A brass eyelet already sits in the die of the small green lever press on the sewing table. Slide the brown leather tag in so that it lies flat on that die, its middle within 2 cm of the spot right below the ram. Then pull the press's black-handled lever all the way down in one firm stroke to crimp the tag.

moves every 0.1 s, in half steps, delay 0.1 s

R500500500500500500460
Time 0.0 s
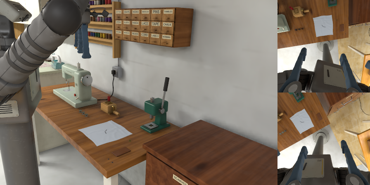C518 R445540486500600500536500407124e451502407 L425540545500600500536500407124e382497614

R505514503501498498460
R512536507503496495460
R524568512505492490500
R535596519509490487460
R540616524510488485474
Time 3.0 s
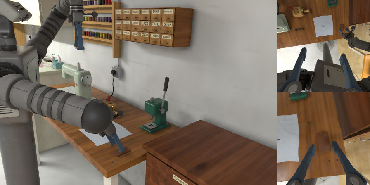C518 R479659505535589529565500424063e471574408 L425540545500600500536500407124e382497614

R500500500
hold
R500502500
R500516500
R500528500
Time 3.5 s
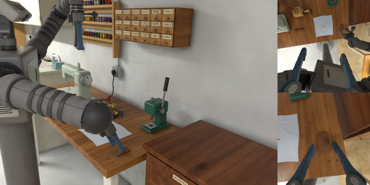C518 R479659505535589529565500424063e471574408 L425540545500600500536500407124e382497614

R499534498500502500500
R499532498
R499526498
R500518500
hold
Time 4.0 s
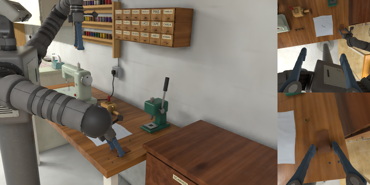C518 R479665505535589529564500423063e470578409 L425540545500600500536500407124e382497614

R500506500
hold
R500502500
R500502500500500500490e497508497
R500502500500500500490
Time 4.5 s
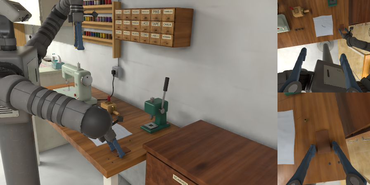C518 R479666505535589529564500423063e470579409 L425540545500600500536500407124e382497614

R500502500500500500490
R500502500500500500490
R500502500500500500490
R500502500500500500490
R500502500500500500490
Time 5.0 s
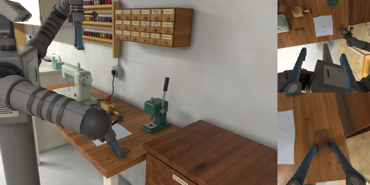C518 R479666505535589529564500423050e470580409 L425540545500600500536500407124e382497614

R500502500500500500490
hold
hold
hold
hold
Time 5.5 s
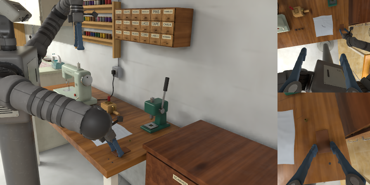C518 R479666505535589529564500423048e470580409 L425540545500600500536500407124e382497614

R504490505
R510478514
R520458532
R529448550
R544450571
